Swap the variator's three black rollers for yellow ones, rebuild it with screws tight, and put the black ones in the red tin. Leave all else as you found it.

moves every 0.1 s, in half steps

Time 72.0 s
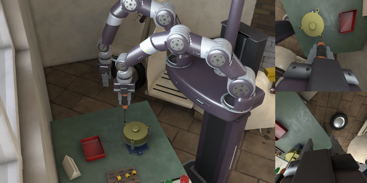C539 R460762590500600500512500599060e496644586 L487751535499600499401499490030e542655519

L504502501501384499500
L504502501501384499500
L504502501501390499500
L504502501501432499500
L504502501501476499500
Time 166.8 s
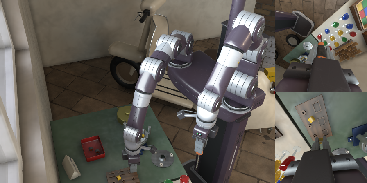C539 R496795473500600500487500599014e516685511 L561729446501600500449500414030e592622484

R501408517500492500500
R497420544501480499500
R492442572501468499500
R491468591501458499500
R492486602503452500500
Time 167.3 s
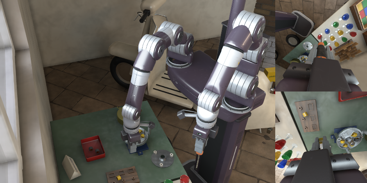C539 R494779489500600499460501592014e515664519 L561729447500600500449500414030e591622484

R492496605501452501500
R492500602501452501500
R493504598501454501500e470482535 Le500502500
R494514591501458499500
R496534560501472499500
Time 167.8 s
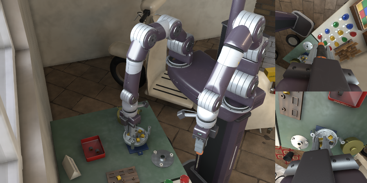C539 R492782514501600499427501568014e508658530 L561729447500600500449500414030e592622484

R498550526501488501500
R500548508
R503538503
R501528501
R501520501
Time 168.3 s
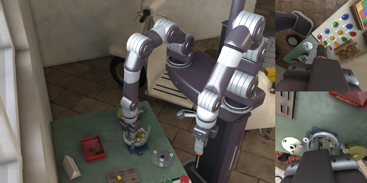C539 R492793516500600500425500566014e504668528 L561729447500600500449500414030e592622484

hold
R500504503
hold
hold
R500498503500500500510
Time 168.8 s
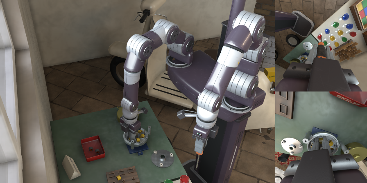C539 R492794516500600500425500566019e504669528 L561729447500600500449500414030e592622484

R500498503500500500505
R500494503
R500472503
R502448504500496500500
R503444511500480500500
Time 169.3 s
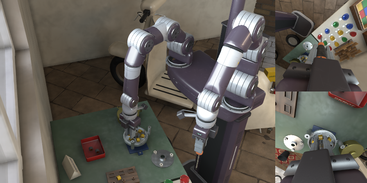C539 R492787516500600500423500563019e505663530 L561729447501600500449500414030e592622484

R506456520500462500500
R507474528500446500500
R505492532500438500500
R507500534500436500500
R510500534500434500500
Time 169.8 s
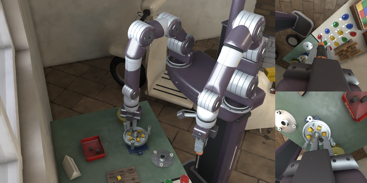C539 R493782524500600500401500514019e505657535 L561729447501600500449500414030e592622484

R510498534500434500500
R508498532500438500500
R507504528500452500500
R505510518500466500500
R503506508501482499500
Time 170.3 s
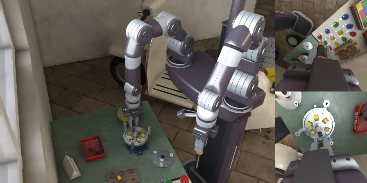C539 R495784531500600500405500468019e503657537 L561729447500600500449500414030e592622484

hold
R501498501
hold
hold
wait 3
Re503502503
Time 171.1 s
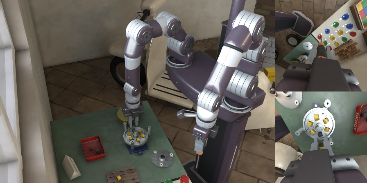C539 R495784531500600500405500468019e503657537 L561729447501600500449500414030e592622484

R501500501
hold
hold
hold
R502526504
R502550507e496550499 Le500498500
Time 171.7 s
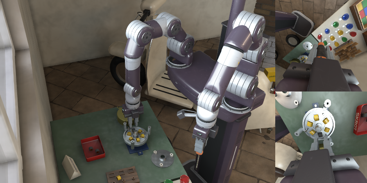C539 R495786531500600501405501468019e503660537 L561729447500600500449500414030e592623484

R500548506e502550504 Le500498500
R500536503e503536503 Le500498500
R499518501e503520500 Le500496500
Re500504497
hold
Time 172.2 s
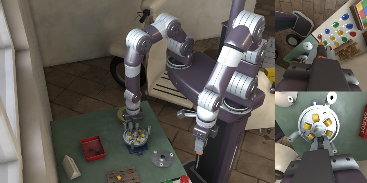C539 R495794532500600501405501468019e503668538 L561729447501600500449500414030e592622484

R500500500500500500492
hold
hold
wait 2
R500500503500500500496
hold
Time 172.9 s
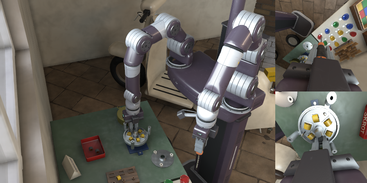C539 R495795532501600501405501468014e503668537 L561729447500600500449500414030e591622484

hold
R501468501
R499438501500502500500
R487430499500512500500
R473438494500526500500
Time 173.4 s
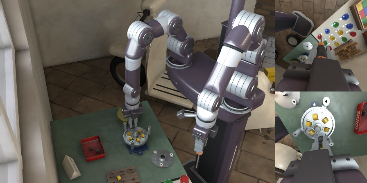C539 R494784531500600501404500472014e505659540 L561729447501600500449500414030e591622484

R450464486500546500500
R430492481500564500500
R419504478500572500500
R419506478501574501500
R422506478501574501500
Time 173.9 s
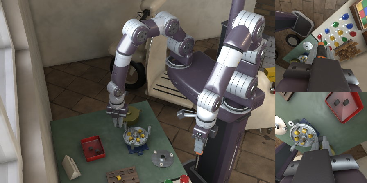C539 R475781526501600501405501530014e499660542 L561729447501600500449500414030e591622484

R423504480499572501500
R423504480499572501500
R422506478500572503500
R422510478500572503500
R426518480499568501500
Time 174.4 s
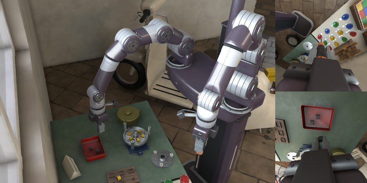C539 R453783520501600501446500584014e490672542 L561729447500600500449500414030e592622484

R452534487499544501500
R480544495500520503500
R494528500
hold
hold
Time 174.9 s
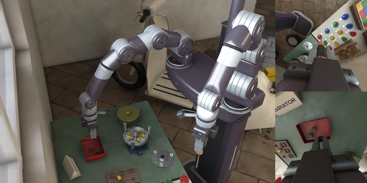C539 R446791518501600500466500594014e487682542 L561729447501600500449500414030e592622484

hold
R503500500
hold
hold
hold
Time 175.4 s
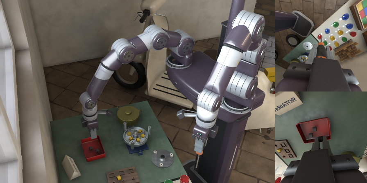C539 R446791518501600500466500594014e487682541 L561729447501600500449500414030e592622484

R503518503
R504538504500502500500
R503548503
R503548503
R503540500499500501500
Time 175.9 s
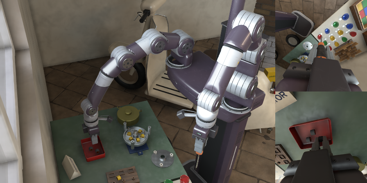C539 R447802519501600500467500594014e486691541 L561729447501600500449500414030e592622484

R501532501499500501510
R501518501499500501508
hold
hold
hold
hold
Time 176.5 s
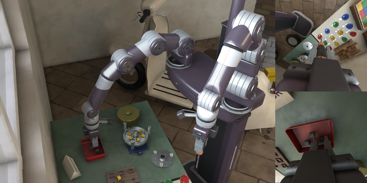C539 R447806519500600500467500594022e486695541 L561729447501600500449500414030e592622484

R501466501
R501432501
R501412501
R506404497501496499500
R518416478501478499500
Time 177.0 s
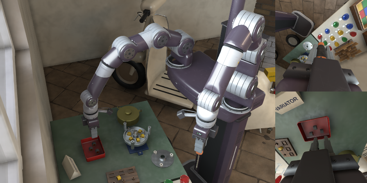C539 R447786518500600500463500593022e488679542 L561729447501600500449500414030e592622484

R528438458500456500500
R538466442500440500500
R543486431501432499500
R545496429501430499500
R546498431499430499500
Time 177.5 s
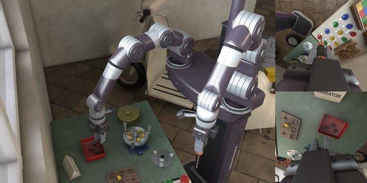C539 R458780500500600501417500556022e495673533 L561729447501600500449500414030e591622484

R546498431499432499500
R545498432499432499500
R545500432497430500500
R543498431497430500500
R545498432500430500500
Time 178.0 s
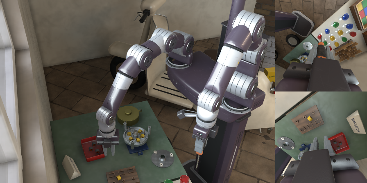C539 R470780480500600501400500492022e504677522 L561729447501600500449500414030e592622484

R545502432500430500500
R543514434497434500500
R538530442497442500500
R523544467499464499500
R505546491
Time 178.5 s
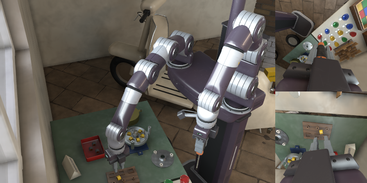C539 R479788466501600501416501446022e510689513 L561729446500600500449500414030e592622484

R499530501
hold
R502498504499500501500
hold
hold
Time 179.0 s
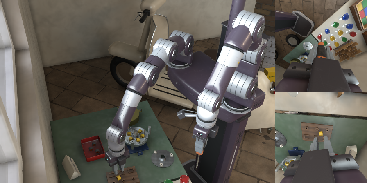C539 R479790466500600500416500446022e510692513 L561729447500600500449500414030e592622484

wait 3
R500498503
hold
hold
R500518506
R499538507
R499546504
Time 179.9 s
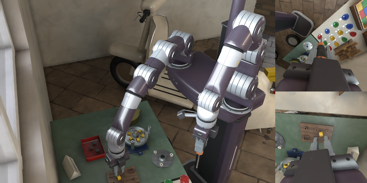C539 R479794466500600501416501446022e510697513 L561729447500600500449500414030e592622484

R500544503
R500538503
R502528504
R500514503
hold
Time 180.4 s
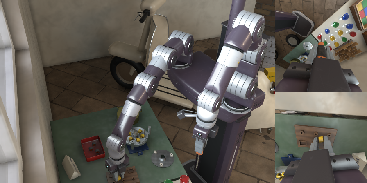C539 R479804467500600501416501446022e510707514 L561729447500600500449500414030e592622484

hold
R502498504499500501489
hold
R501496501
R501498501
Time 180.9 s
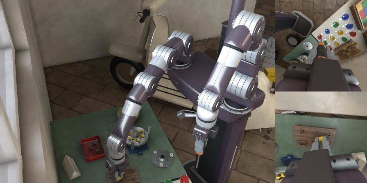C539 R479804467500600500416500446014e510706514 L561729447500600500449500414030e592622484

R501498501500500500496
R500498503
hold
hold
hold
R501466501
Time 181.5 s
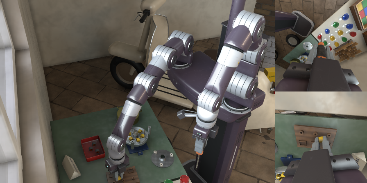C539 R479803467500600500416500446014e510706514 L561729447500600500449500414030e592622484

R500434503
R503412508501502499500
R506406520
R511420546501504499500
R518442574501508499500
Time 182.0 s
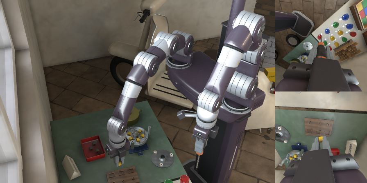C539 R480782473500600500415499448014e510681516 L561729446501600500449500414030e592622484

R523468593501510499500
R526488601501510499500
R526496604501512499500
R526498604503512500500
R526498604503510500500
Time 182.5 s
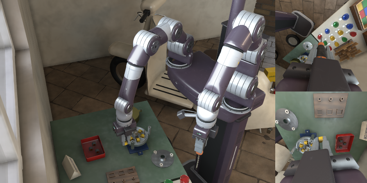C539 R487779500500600500410500457014e510663527 L561729447501600500449500414030e591622484

R527498602501510499500
R527498602500512500500
R527500602501512501500
R527504600503510500500
R523514590501508499500
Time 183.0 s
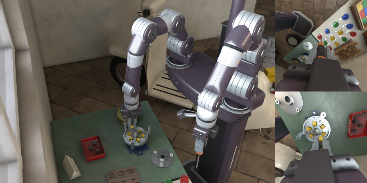C539 R494780526500600500406500466014e509656538 L561729447500600500449500414030e591622484

R515534560501506499500
R507550528
R503548508
R503538503
R503528503e500530500 Le500498500
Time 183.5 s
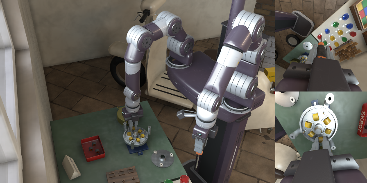C539 R495792532500600500405501468014e504665539 L561729447501600500449500414030e591622484

R501520501e503522503
R501510501e503512503 Le501500501
R501502501
hold
hold
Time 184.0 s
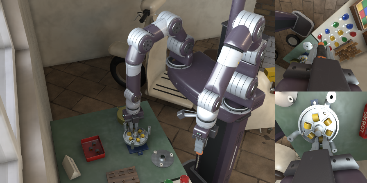C539 R495794532500600500405500468014e505668540 L561729447501600500449500414030e591622484

R500498503500500500510
R500498503500500500505
hold
hold
R501494501
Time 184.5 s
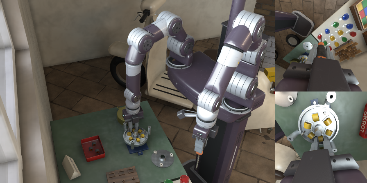C539 R495794532501600500405501468019e505668540 L561729447501600500449500414030e591622484

R501466501
R506438497499502501525
R526432478499508501500
R545442455500514500500
R565470440501520499500
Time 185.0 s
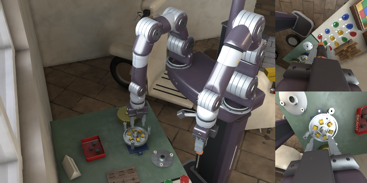C539 R502780525500600500403500476044e513656539 L561729447501600500449500414030e591622484

R574490430500524500500
R580498427500524500500
R581500428500524497500
R583502430500524497500
R579508431499524499500
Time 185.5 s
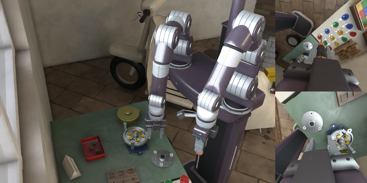C539 R523780505499600501400499498044e530656526 L561729447501600500449500414030e591622484

R563538447499518499500
R543568463499512499500
R522572482499508499500
R508560497
R503536503
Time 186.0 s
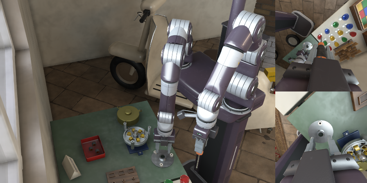C539 R531796497500600501400500507044e537671516 L561729446500600500449500414030e591622484

hold
hold
hold
hold
hold
R501526501
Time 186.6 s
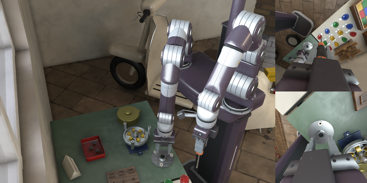C539 R531797498500600501400500507044e536672515 L561729446500600500449500414030e591622484

R501550501
R500550503
R500536503
R500518503
R501504501
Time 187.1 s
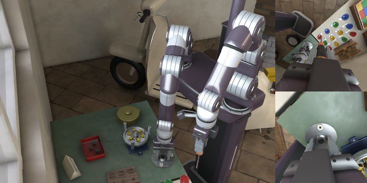C539 R531808497500600501400500507044e536682513 L561729446501600500449500414030e591622484

hold
R500498503497498500480
hold
R500500503500500500500
hold
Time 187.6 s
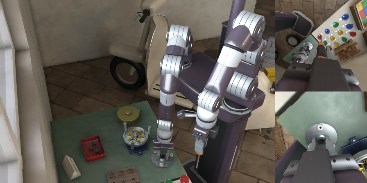C539 R531808497500600500400500506031e536682513 L561729446500600500449500414030e591622484

hold
R501500501500500500490
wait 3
R502466504
R502430504
R500406503
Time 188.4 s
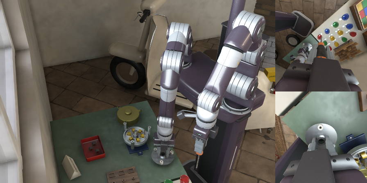C539 R531800497500600500400500506031e536675514 L561729446501600500449500414030e591622484

R497398503
R483402515
R464416529
R441448546
R424478560
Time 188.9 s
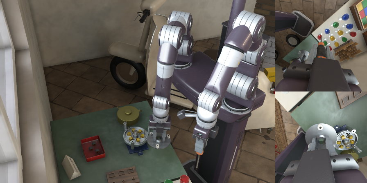C539 R524778503500600499400500506031e532655525 L561729447500600500449500414030e591622484

R417494565
R416498566
R419500566
R424502560
R449518543
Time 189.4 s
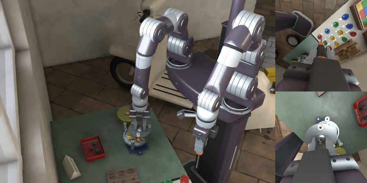C539 R502778520501600499400501506031e515654536 L561729447500600500449500414030e591622484

R477532522
R493524507
hold
hold
hold
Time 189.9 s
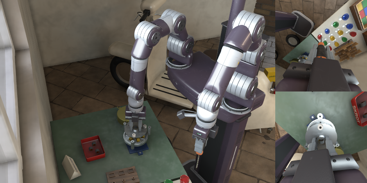C539 R498783523500600500400500506031e512658536 L561729447501600500449500414030e591622484

hold
R499498501
hold
hold
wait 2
R501498501
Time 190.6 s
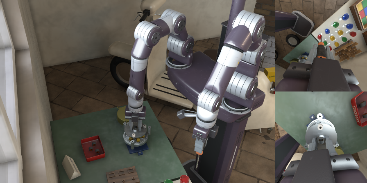C539 R498783523500600500400500506031e512658536 L561729447501600500449500414030e591622484

R503498500
hold
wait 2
R500500503
R500506503
R501510501
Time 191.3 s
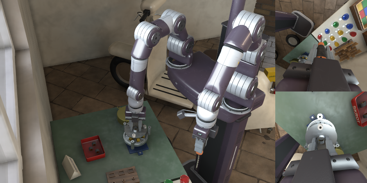C539 R498784523500600500400500506031e512659536 L561729447500600500449500414030e591622484

R501508501
R501508501
R501508501
R501508501
R500508503
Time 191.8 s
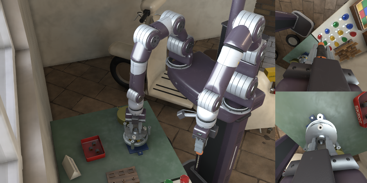C539 R498787523500600500400500506031e511662535 L561729447501600500449500414030e591622484

R500510503
R501510501
R501508501
R501508501
R501508501
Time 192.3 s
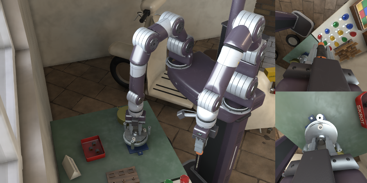C539 R498790523500600500400500506031e510665534 L561729447501600500449500414030e591622484

R501504501
R501498501
hold
hold
hold
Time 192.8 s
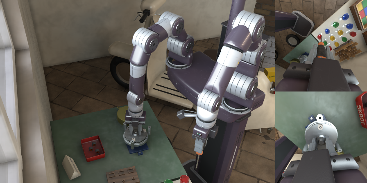C539 R498790523500600500400500506031e510665534 L561729447501600500449500414030e591622484

hold
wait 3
R500498503500500500513
hold
hold
hold
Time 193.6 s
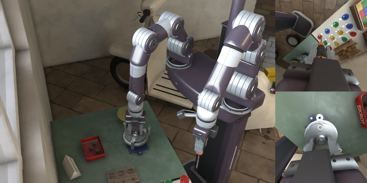C539 R498790523500600500400500506044e510665534 L561729447501600500449500414030e591622484

R501482501
R500454506
R495444528500502500512
R486460567500506500500
R480480594500508500500
